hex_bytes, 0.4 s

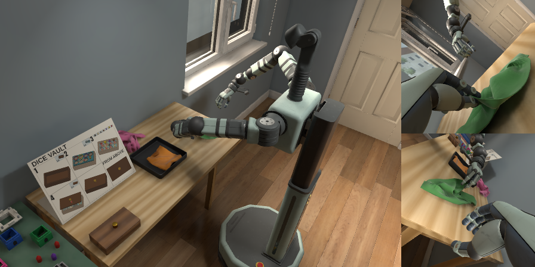R 220 1101 1680, -15 98 -12, -81 -19 -55, 31, tips 13 17 104, 18 61 105, 3 61 105, -10 61 102. L 53 1140 1497, 25 87 42, -43 49 -76, 0, tips 10 -36 105, 21 -40 105, 2 -43 106, -8 -36 47. Base. Camera 1194, 5 62 79, 100 -8 0

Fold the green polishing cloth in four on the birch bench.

8008008008008008009D680080080080080080080080080080080080083E6EA5E971D7556A1FFF800800800800800800800800800800800800800800800
